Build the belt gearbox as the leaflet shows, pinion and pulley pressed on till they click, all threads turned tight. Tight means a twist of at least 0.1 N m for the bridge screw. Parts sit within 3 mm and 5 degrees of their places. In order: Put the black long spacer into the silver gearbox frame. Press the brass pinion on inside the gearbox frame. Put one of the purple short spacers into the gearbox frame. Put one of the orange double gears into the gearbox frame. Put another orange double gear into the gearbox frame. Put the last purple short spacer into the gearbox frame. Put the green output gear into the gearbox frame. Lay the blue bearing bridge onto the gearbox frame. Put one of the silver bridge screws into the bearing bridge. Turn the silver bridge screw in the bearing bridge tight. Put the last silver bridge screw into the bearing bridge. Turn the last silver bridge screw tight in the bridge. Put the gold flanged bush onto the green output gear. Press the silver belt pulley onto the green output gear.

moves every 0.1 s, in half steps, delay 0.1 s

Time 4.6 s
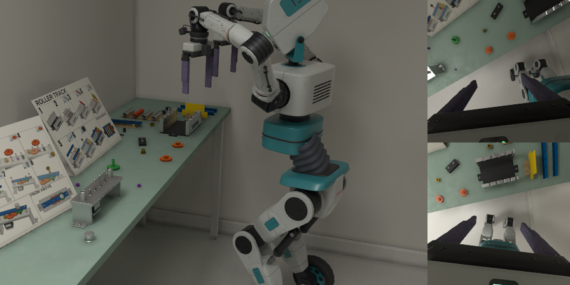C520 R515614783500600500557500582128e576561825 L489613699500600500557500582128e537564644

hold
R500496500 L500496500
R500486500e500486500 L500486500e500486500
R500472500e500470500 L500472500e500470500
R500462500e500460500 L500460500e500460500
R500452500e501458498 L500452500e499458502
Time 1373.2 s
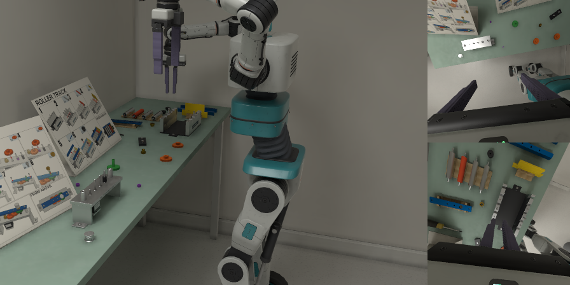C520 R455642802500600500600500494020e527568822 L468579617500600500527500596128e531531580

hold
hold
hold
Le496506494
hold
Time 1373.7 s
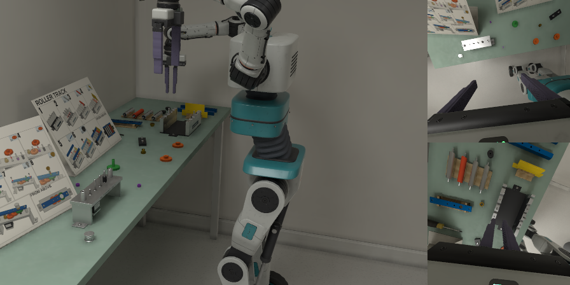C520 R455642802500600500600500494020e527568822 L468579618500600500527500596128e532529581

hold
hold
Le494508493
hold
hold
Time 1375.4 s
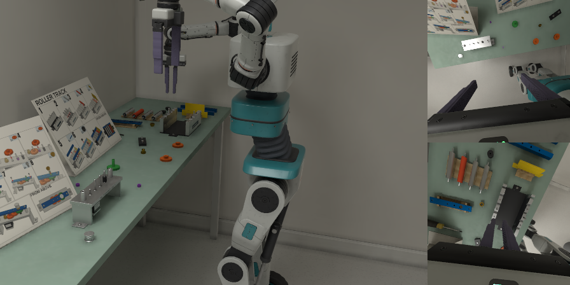C520 R455642802500600500600500494020e528568822 L469579618500600500527500596128e529533579

hold
hold
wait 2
Le493506495
hold
hold
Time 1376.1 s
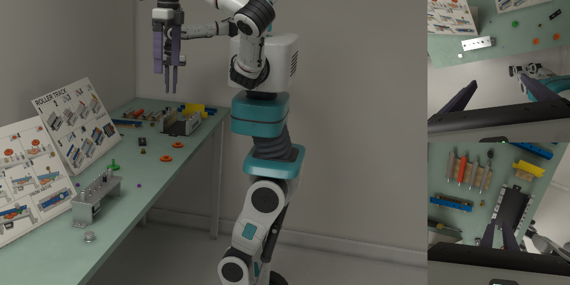C520 R455642802500600500600500494020e527568822 L468578618500600500527500596128e528534577

hold
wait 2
Le513484511
Le525470525
Le525474525
hold
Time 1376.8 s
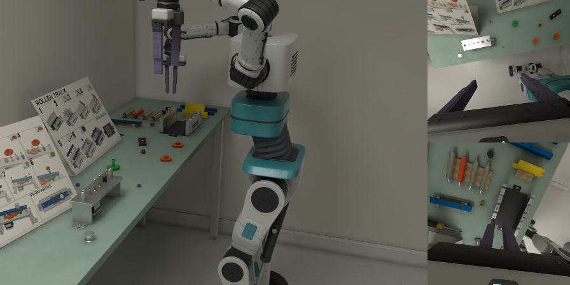C520 R455643802500600500600500494020e527568822 L469579618500600500527500596128e530531580

hold
hold
hold
hold
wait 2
Le494506493
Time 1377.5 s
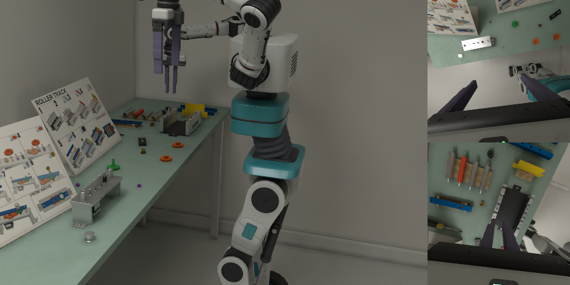C520 R455642802500600500600500494020e528568822 L468579618500600500527500596128e532530581

hold
hold
hold
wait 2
Le494506493
hold
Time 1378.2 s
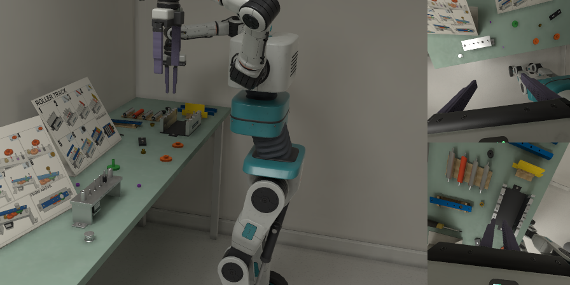C520 R455642802500600500600500494020e527568822 L469579618500600500527500596128e531530580

hold
hold
hold
Le495506496
hold
Le493508495
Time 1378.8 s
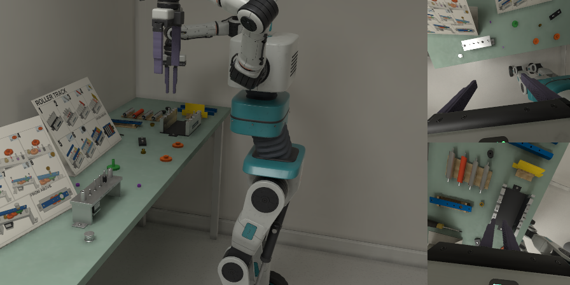C520 R455643802500600500600500494020e527568822 L469579618500600500527500596128e530532579

hold
hold
hold
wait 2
Le494506493
hold
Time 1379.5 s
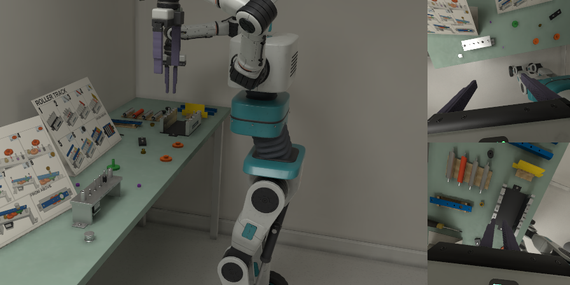C520 R455642802500600500600500494020e528568822 L468579618500600500527500596128e529533579

hold
hold
hold
hold
Le495506496
hold
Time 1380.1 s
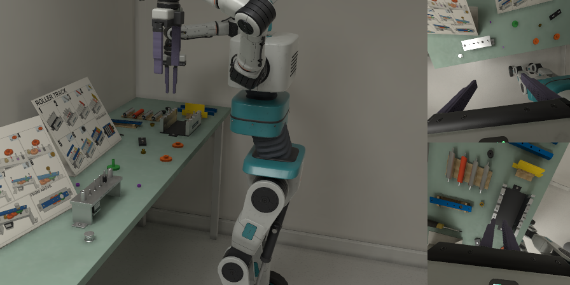C520 R455642802500600500600500494020e527568822 L469579618500600500527500596128e528533578

hold
hold
hold
Le506492507
Le517480517
Le525472525
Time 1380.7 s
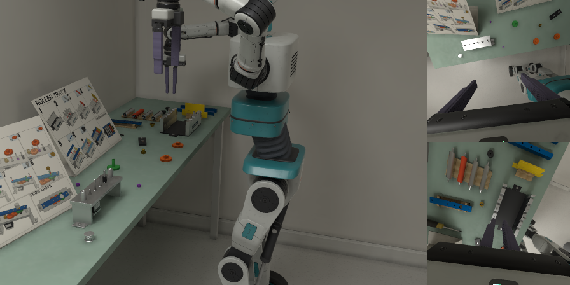C520 R455642802500600500600500494020e527568822 L468579617500600500527500596128e528533578

Le520478521
hold
hold
hold
hold
Le492506493
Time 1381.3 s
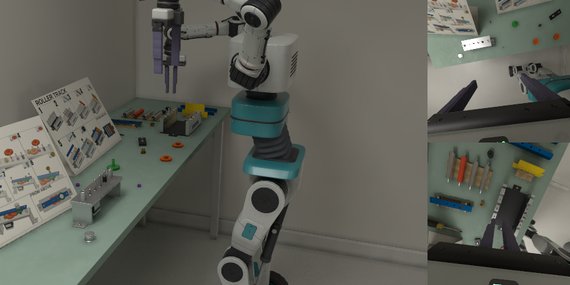C520 R455642802500600500600500494020e527568822 L468579617500600500527500596128e532529582

hold
hold
hold
hold
hold
Le494508493
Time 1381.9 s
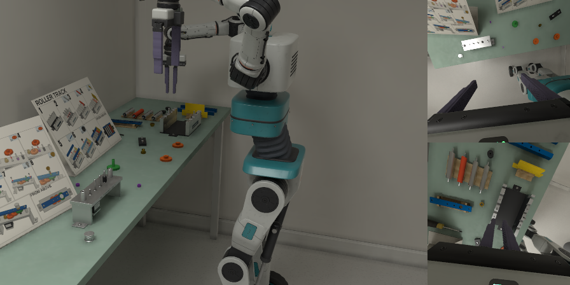C520 R455642802500600500600500494020e527568822 L468579618500600500527500596128e531530581

hold
hold
hold
Le494508493
hold
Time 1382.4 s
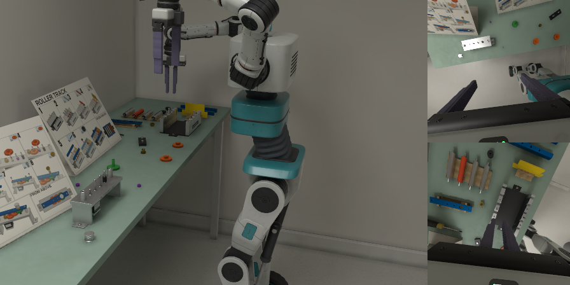C520 R455642802500600500600500494020e527568822 L469579618500600500527500596128e530531580

hold
hold
hold
Le493506495
hold
hold
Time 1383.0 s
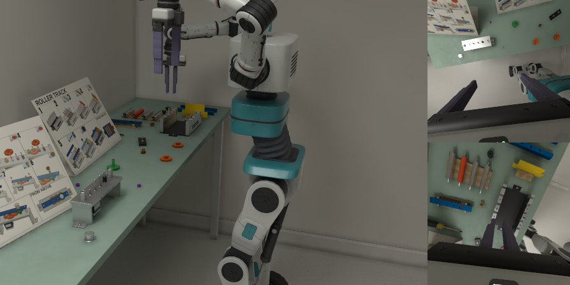C520 R455642802500600500600500494020e528568822 L468579618500600500527500596128e529533579

hold
Le495504496
hold
hold
Le495506496
hold
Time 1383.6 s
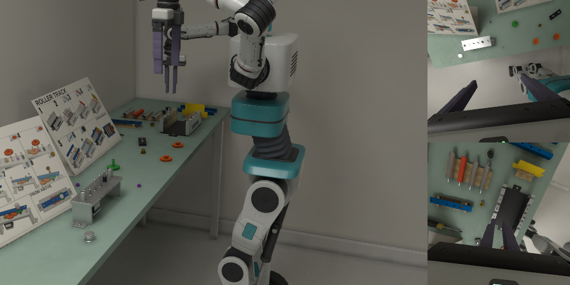C520 R455642802500600500600500494020e527568822 L468579617500600500527500596128e528533578

hold
hold
hold
hold
Le511488511
Le524474522
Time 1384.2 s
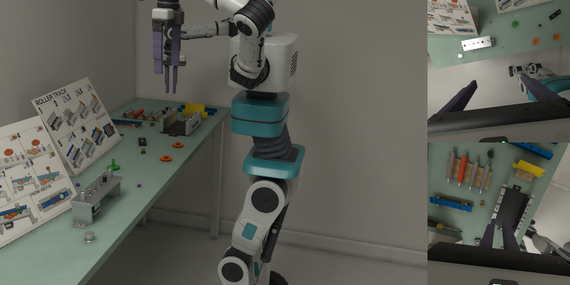C520 R455642802500600500600500494020e527568822 L468579618500600500527500596128e528534577

Le525472525
hold
hold
hold
hold
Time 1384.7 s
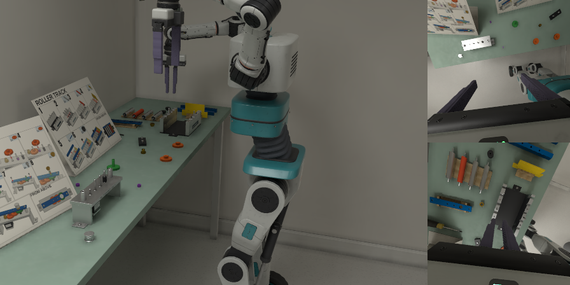C520 R455642802500600500600500494020e528568822 L468579617500600500527500596128e532530581

hold
Le496506494
hold
hold
hold
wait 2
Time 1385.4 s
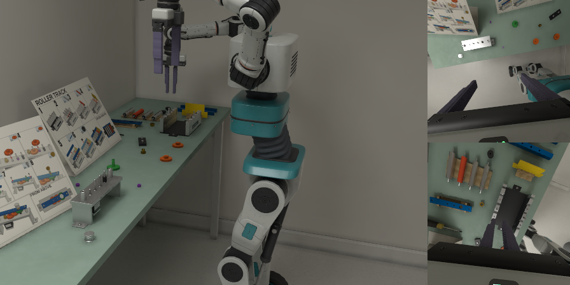C520 R455642802500600500600500494020e527568822 L469579618500600500527500596128e531530581

Le492508493
hold
hold
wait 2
Le495504496
hold
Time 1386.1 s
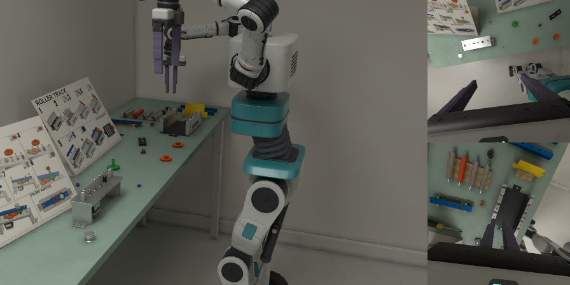C520 R455642802500600500600500494020e528568822 L469579618500600500527500596128e530531580

hold
Le495506496
hold
hold
hold
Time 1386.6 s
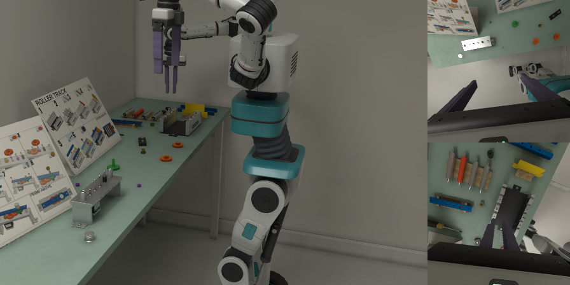C520 R455643802500600500600500494020e527568822 L468579618500600500527500596128e529533578

hold
hold
Le493506495
hold
hold
hold
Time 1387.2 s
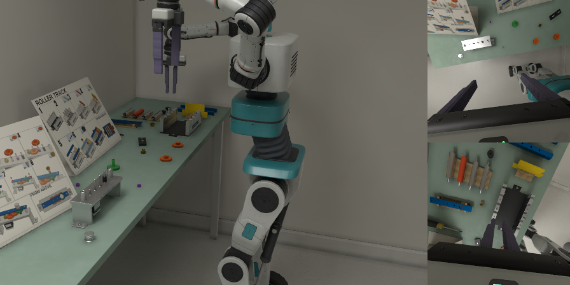C520 R455642802500600500600500494020e528568822 L469579618500600500527500596128e528534578

hold
Le495506496
hold
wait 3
Le516482515
Le527468525
